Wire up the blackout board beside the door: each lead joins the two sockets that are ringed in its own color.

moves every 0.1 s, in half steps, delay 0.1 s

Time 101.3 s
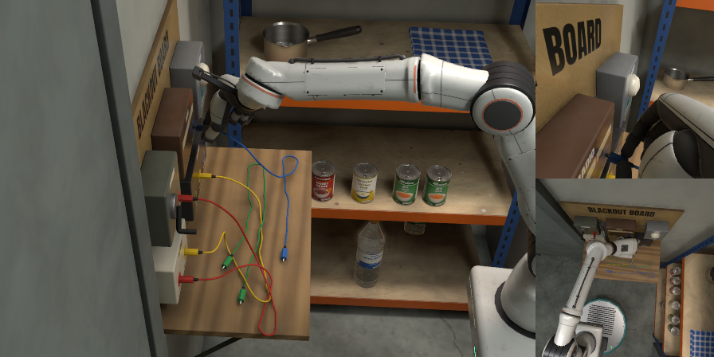C540 R468728555454589504507500600000t524551654i526579657m509564591r486560581l469559573e599665494

R496494500t502515493i503486492l500501499
R496492500t502517492i503484491m500500499
R494490500t503519490i504482489
R490490500t504521489i505479487
R490494498t505523488i505478486
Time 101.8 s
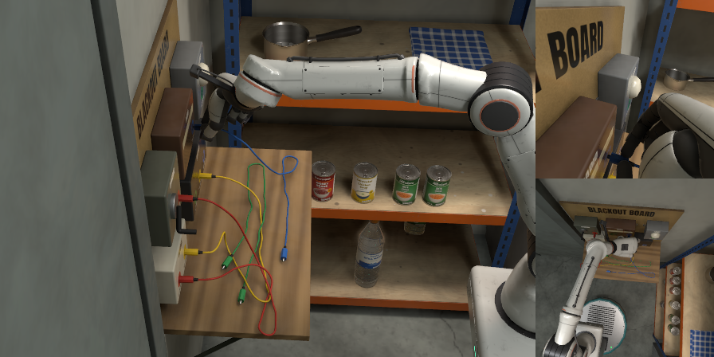C540 R467727555454589504508500600000t523552654i526579657m509564589r486561580l468560573e598666494

R490498496
R492498498
R492500502i505477485
R490498506
R490496506
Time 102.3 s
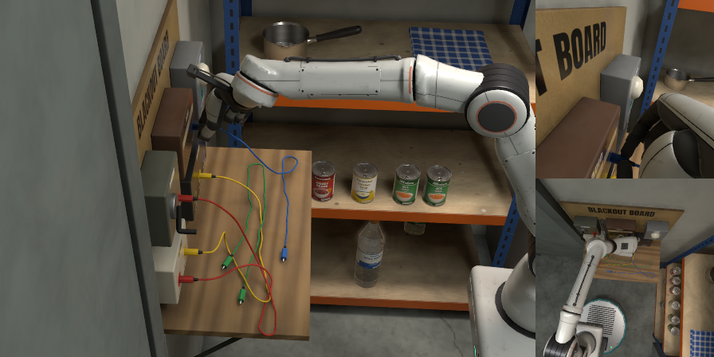C540 R466727555454589504508500600000t523553654i526580657m509564589r486561580l468560573e597667494

R488496504
R488496502
R488496500
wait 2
R496498502500500500500t503512494i503488493
R502498500t501500500i500499500
R504496500t500499500i500501500
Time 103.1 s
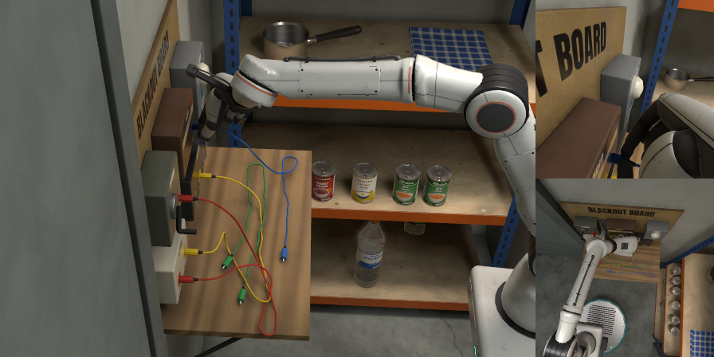C540 R466727555454589504508500600000t522553654i527580657m509564589r486561580l468560573e597666494

Rt500498500i499502500
R502496500t500498500i500502500
R504494500t500497500i500503500
R510486500t501492500i499508499m500499506r500499502l501497503
R514478498500498500500t502494500m500498510r500497509l500498504
